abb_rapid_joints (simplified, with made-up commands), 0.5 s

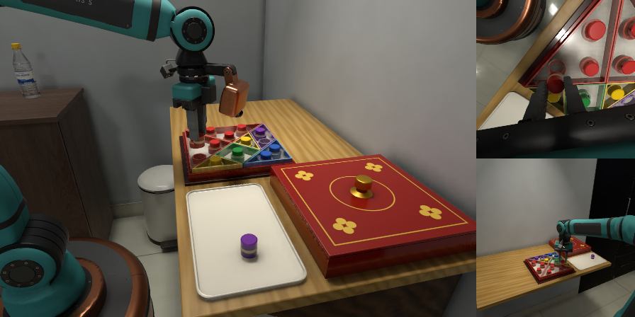R joints -12 -16 122 0 74 40, 468 84 92, 0 -1 -100, 47 88 0, 26. Camera 499 -579 366, 8 88 -46, 100 -10 0
MoveAbsJ [-11.8,-16.5,122.4,-0.4,74.0,40.3], v10, fine, tool0;
g_MoveTo 26.0;

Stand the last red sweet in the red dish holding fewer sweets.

MoveAbsJ [-12.4,-16.3,123.3,0.1,72.9,40.8], v30, fine, tool0;
g_MoveTo 23.1;
